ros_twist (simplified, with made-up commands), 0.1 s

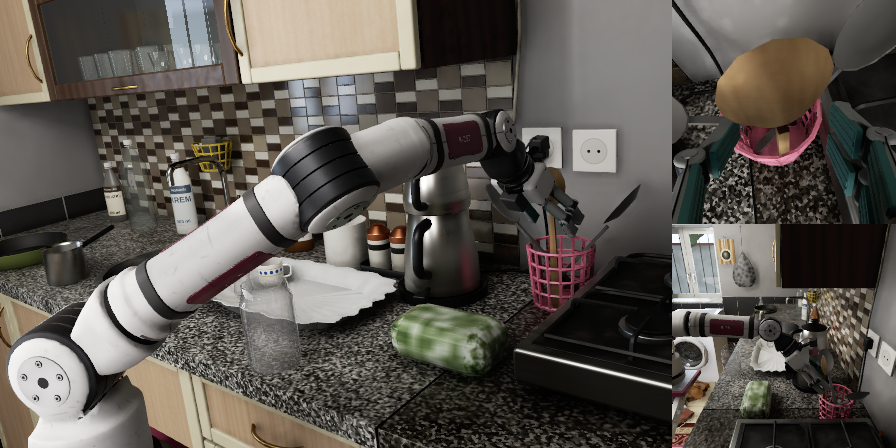R -11 -746 182, -10 -70 -71, -98 18 -4, 70. Camera -445 275 495, 66 -71 -26, -75 -66 -11

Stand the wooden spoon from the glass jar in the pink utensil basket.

twist: {linear: {x: -0.002, y: 0.013, z: 0.012}, angular: {x: 0.00, y: 0.00, z: 0.00}}
gripper: {position: 0.070}
